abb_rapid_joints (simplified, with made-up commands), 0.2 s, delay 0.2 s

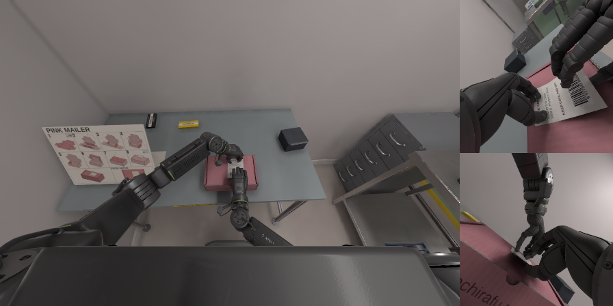R joints -7 13 -51 94 -91 -51 101, 426 -24 112, 76 1 -65, 65 0 76, 31, tips 12 16 104, 18 60 105, 3 60 105, -10 59 102, -24 61 92. L joints 38 14 -56 73 59 -54 -35, 509 -23 92, 1 0 -100, -30 95 -1, 26, tips 12 -20 104, 18 -58 105, 3 -58 105, -11 -59 102, -23 -61 92. Torso joints 927. Base. Head 0 56. Camera 123 0 735, 56 0 -83, 0 -100 0
T_ROB_R: MoveAbsJ [-6.7,13.2,-51.1,94.2,-90.9,-51.3,100.6], v10, fine, tool0;
T_ROB_R: g_MoveTo 31.1;
T_ROB_R: Set_thumb [12.4,16.2,104.0];
T_ROB_R: Set_index [18.0,59.7,105.4];
T_ROB_R: Set_middle [3.2,60.2,104.8];
T_ROB_R: Set_ring [-10.0,58.8,102.2];
T_ROB_R: Set_little [-23.6,60.6,91.9];
T_ROB_L: MoveAbsJ [38.1,14.3,-56.4,72.6,58.9,-54.5,-35.4], v10, fine, tool0;
T_ROB_L: g_MoveTo 25.7;
T_ROB_L: Set_thumb [12.5,-19.8,103.8];
T_ROB_L: Set_index [17.5,-57.8,105.3];
T_ROB_L: Set_middle [3.1,-58.5,104.9];
T_ROB_L: Set_ring [-10.7,-58.9,101.9];
T_ROB_L: Set_little [-23.4,-61.3,91.6];
Set_torso [927.1];
Set_base [0.0,0.0,0.0];
Set_head [0.0,55.9];

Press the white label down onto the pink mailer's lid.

T_ROB_R: MoveAbsJ [-13.7,16.3,-52.7,103.2,-92.2,-54.0,97.1], v200, fine, tool0;
T_ROB_R: g_MoveTo 36.2;
T_ROB_R: Set_thumb [12.3,15.3,103.9];
T_ROB_R: Set_index [18.0,63.8,105.3];
T_ROB_R: Set_middle [3.2,63.5,104.9];
T_ROB_R: Set_ring [-10.0,63.9,101.7];
T_ROB_R: Set_little [-23.2,65.6,91.8];
T_ROB_L: MoveAbsJ [38.1,14.0,-56.6,71.6,58.8,-54.4,-35.8], v20, fine, tool0;
T_ROB_L: g_MoveTo 28.4;
T_ROB_L: Set_thumb [12.5,-19.8,104.8];
T_ROB_L: Set_index [17.5,-60.8,106.3];
T_ROB_L: Set_middle [2.6,-61.1,105.9];
T_ROB_L: Set_ring [-10.7,-59.0,101.7];
T_ROB_L: Set_little [-23.3,-61.1,91.6];
Set_base [0.1,0.1,0.0];
